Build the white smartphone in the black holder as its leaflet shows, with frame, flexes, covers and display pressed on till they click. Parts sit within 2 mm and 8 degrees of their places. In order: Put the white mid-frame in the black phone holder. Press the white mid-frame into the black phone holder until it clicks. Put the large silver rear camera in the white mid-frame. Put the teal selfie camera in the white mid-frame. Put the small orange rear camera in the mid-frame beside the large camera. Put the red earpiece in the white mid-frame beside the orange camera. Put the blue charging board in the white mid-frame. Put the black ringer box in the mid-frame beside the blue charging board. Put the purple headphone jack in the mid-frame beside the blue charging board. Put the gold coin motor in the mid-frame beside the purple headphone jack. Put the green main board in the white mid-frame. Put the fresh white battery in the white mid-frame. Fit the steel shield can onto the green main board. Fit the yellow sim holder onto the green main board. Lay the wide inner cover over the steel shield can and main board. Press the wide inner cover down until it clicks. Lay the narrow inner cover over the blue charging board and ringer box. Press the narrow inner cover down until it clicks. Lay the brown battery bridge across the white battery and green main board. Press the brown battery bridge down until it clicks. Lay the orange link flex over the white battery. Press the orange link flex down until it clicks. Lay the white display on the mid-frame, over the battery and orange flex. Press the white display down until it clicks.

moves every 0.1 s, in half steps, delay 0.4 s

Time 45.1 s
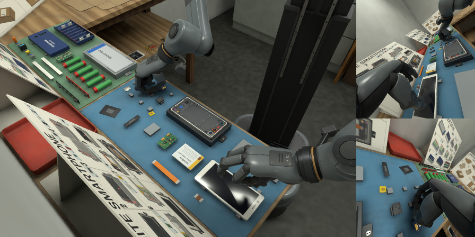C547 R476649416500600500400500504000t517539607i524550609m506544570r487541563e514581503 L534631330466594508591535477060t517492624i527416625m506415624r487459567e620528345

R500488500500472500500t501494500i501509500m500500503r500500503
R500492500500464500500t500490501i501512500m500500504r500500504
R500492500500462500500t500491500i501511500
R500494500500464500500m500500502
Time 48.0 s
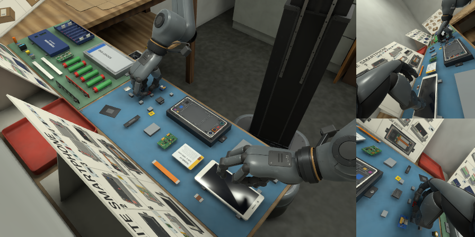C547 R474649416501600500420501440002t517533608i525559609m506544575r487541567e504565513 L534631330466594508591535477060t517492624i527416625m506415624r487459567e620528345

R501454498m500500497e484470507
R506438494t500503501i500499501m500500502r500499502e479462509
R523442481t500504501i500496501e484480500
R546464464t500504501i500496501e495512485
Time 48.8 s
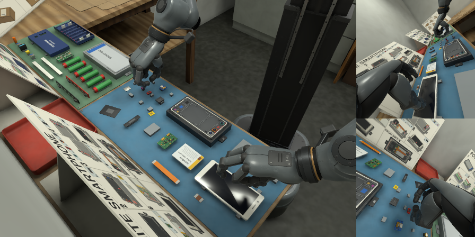C547 R477637413501600500420501440000t518536608i525554609m506544574r487540566e501559514 L534631330466594508591535477060t517492624i527416625m506415624r487459567e620528344

Rt500501499i500497499m500500498r500501498
Rm500500497
R499498502i500498499r500500498
R495494504t500498500i500504500m500500499
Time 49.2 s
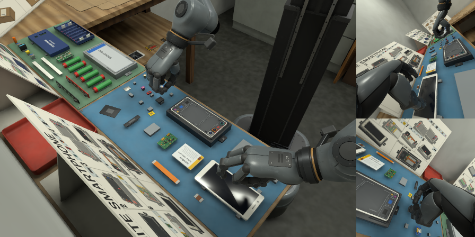C547 R489635404500600501420501440000t517540608i524551610m506544575r487540567e502568507 L534631330466594508591535477060t517492624i527416625m506415624r487459567e620528344

R484492512t500493500i501510500m500500502r500500501
R468494528500498500500t500490500i501513500m500500503r500500502
R454500540500496500500t500492500
R445504547500494500500
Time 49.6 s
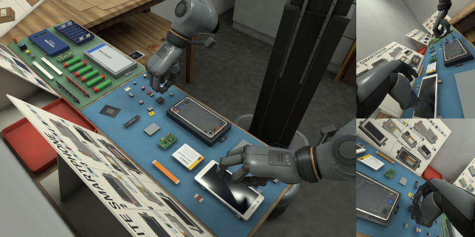C547 R489635404501600501420501440000t517539608i524550609m506544572r487540565e502567507 L534631330466594508591535477060t517492624i527416625m506415624r487459567e620528344

R450512543500494500500
R464530530500496500500e499480513
R479540516500496500500
R493538505
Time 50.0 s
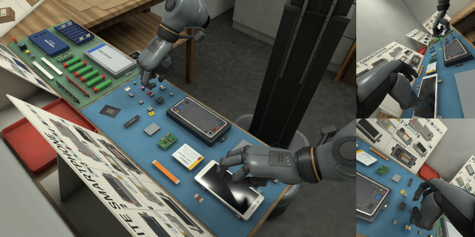C547 R481635411501600501421501438007t517530608i525563609m506544575r487540566e501562512 L534631330466594508591535477060t517492624i527416625m506415624r487459567e620528344

R499526502
R500512500
hold
hold
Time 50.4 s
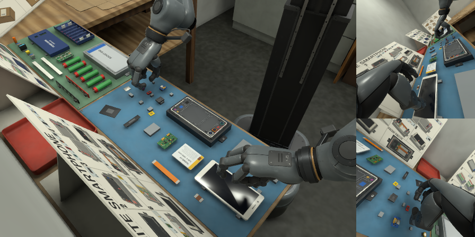C547 R474641416501600501424501435009t517529608i525564609m506544575r487540567e501557515 L534631330466594508591535477060t517492624i527416625m506415624r487459567e620528345

R502514501t500501500i500499500
R502526501499502502500
R501528498499504502500
R501522498
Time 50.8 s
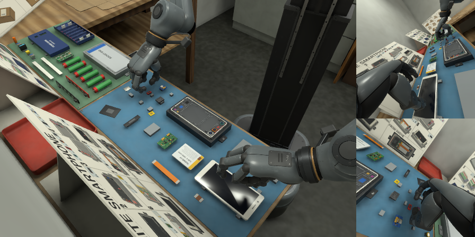C547 R474643416501600501424501435009t517529608i525564609m506544575r487540567e502559515 L534631330466594508591535477060t517492624i527416625m506415624r487459567e620528345

R500514500
hold
hold
hold
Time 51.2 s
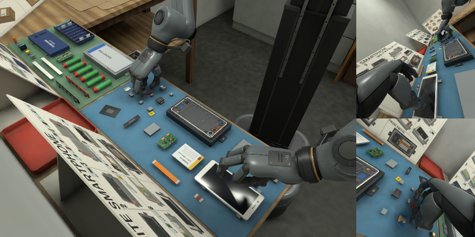C547 R474648416500600500423500437007t517530608i525563609m506544575r487540567e504563514 L534631330466594508591535477060t517492624i527416625m506415624r487459567e620528345

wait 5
Rt500504500i499495500
hold
Ri499495500
Rt500503500i499495500
Rt501499499i500498499m500500499
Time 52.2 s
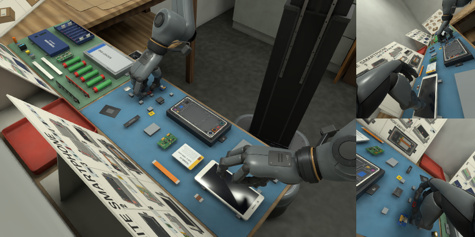C547 R474649416500600500422500437007t517530608i525563609m506544575r487540567e504564514 L534631330466594508591535477060t517492624i527416625m506415624r487459567e620528345

Rm500500498r500500498
R502502501m500500497r500500497
Rt500503499i500498499m500500497
hold
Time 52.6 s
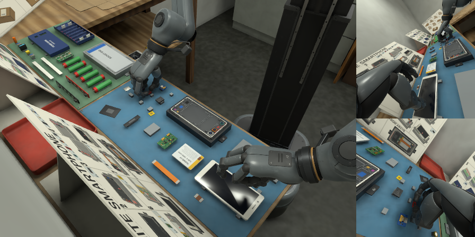C547 R474649416500600500422500437002t517533608i525558610m506544575r487540567e504564514 L534631330466594508591535477060t517492624i527416625m506415624r487459567e620528345

Rr500500499
Rt500502500m500500499
R500492500
R500474500
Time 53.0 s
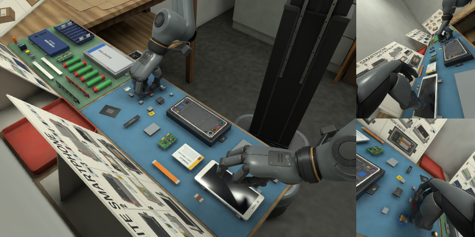C547 R474649416500600500422500437003t517532607i525557609m506544572r487540564e504564514 L534631330466594508591535477060t517492624i527416625m506415624r487459567e620528345

R501454498
R506438494e479462509
R522442483500502500500e480476498
R543462465
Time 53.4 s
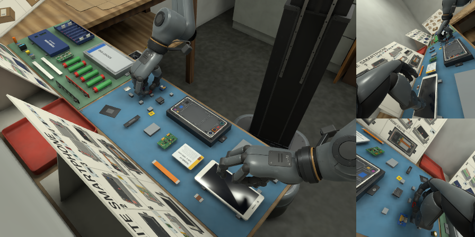C547 R475648416500600500422500437002t517532608i525557609m506544571r487540563e504564514 L534631330466594508591535477060t517492624i527416625m506415624r487459567e620528345

R562484448
R578494437500502500500
R584498431
R587498430e516566433
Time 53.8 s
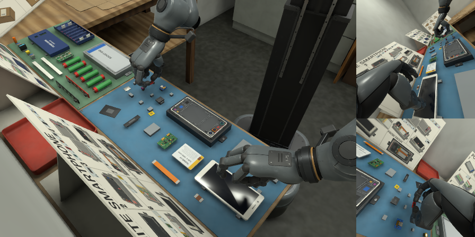C547 R478637414500600500422500438002t517532608i525557609m506544571r487540563e501558515 L534631330466594508591535477060t517492624i527416625m506415624r487459567e620528344

R587498430501502498500e516560428
R586500432e524560424
R586500432e529556422
R583498433500500500500e533550420
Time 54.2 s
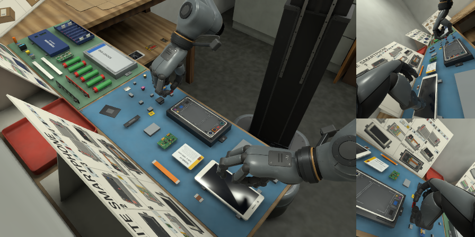C547 R494636400500600500421500438002t517532608i525557609m506544571r487540563e504570506 L534631330466594508591535477060t517492624i527416625m506415624r487459567e620528344

R576502438500502500500e534540425
R563512451e532530437
R542522467
R521530484
